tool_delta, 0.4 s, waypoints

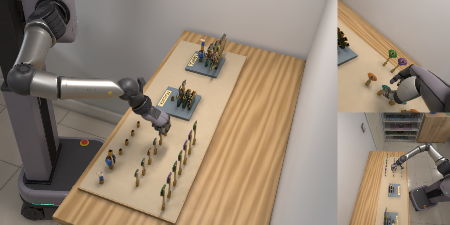R 26 927 951, 8 97 21, 92 1 -39, 10, tips 12 24 105, 13 55 106, 6 37 62, -8 34 56. Base. Camera 1015, 4 67 74, 100 -6 0

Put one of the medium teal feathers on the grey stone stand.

R496500514500500500499t500499500i500500500m500500499r499500499 B500500500
